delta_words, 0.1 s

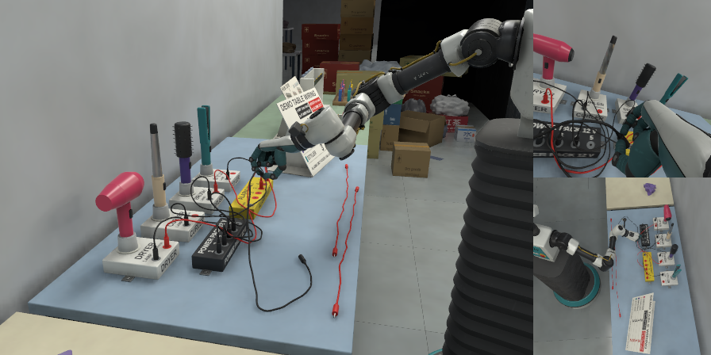R -14 412 1130, -35 94 -7, -78 -25 57, 2, tips 18 34 107, 19 57 108, 6 45 62, -10 43 56, -22 42 51. Base. Camera 1379, 0 34 94, 100 0 0

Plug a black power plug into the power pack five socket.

R left 23 down 3 near 4 tipnear 8 cw 4 tipleft 5 close 2t501507497i500493496m500500500r500500500l501499500 B500500500
